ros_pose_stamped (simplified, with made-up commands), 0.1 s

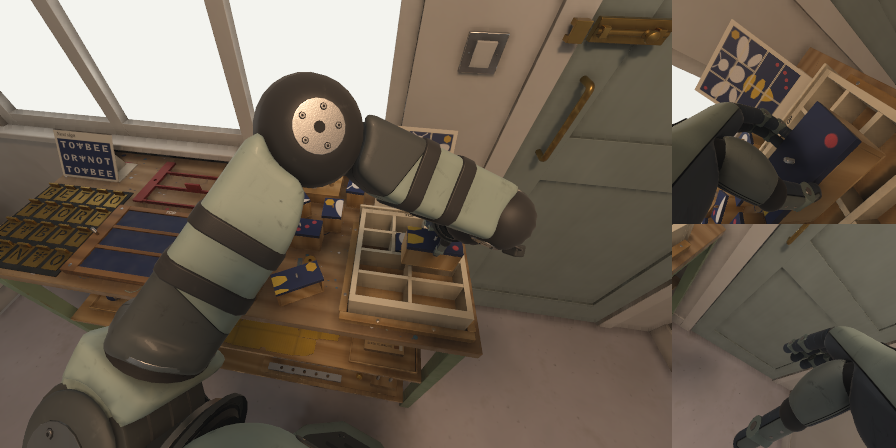R 430 -358 261, 0 0 -100, 100 0 0, 81, tips 13 -10 103, 18 89 104, 3 90 105, -11 90 102. L 535 6 174, 2 7 -100, -96 -28 -3, 49, tips 13 -9 104, 20 -70 105, 5 -70 105, -9 -36 47. Base. Head 26 49. Camera 125 32 630, 59 29 -75, 44 -90 0
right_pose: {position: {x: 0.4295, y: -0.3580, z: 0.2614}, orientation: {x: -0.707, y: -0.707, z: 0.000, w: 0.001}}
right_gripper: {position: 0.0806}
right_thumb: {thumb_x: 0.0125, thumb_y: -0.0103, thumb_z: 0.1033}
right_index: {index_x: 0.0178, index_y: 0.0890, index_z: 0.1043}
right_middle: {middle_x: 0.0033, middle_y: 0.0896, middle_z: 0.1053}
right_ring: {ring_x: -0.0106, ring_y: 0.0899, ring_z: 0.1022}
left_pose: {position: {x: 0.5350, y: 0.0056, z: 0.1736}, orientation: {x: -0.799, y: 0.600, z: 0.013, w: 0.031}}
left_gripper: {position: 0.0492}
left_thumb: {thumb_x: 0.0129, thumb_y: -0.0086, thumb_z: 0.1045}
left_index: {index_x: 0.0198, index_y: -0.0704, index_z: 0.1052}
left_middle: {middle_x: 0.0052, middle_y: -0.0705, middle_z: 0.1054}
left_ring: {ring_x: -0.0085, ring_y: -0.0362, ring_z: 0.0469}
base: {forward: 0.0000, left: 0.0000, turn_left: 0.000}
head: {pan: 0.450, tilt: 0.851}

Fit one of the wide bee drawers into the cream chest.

right_pose: {position: {x: 0.4295, y: -0.3582, z: 0.2613}, orientation: {x: -0.707, y: -0.707, z: 0.000, w: 0.001}}
left_pose: {position: {x: 0.5389, y: -0.0245, z: 0.1619}, orientation: {x: -0.799, y: 0.601, z: 0.012, w: 0.033}}
left_gripper: {position: 0.0342}
left_thumb: {thumb_x: 0.0139, thumb_y: -0.0227, thumb_z: 0.1035}
left_index: {index_x: 0.0198, index_y: -0.0634, index_z: 0.1052}
left_middle: {middle_x: 0.0051, middle_y: -0.0634, middle_z: 0.1043}
left_ring: {ring_x: -0.0085, ring_y: -0.0358, ring_z: 0.0475}
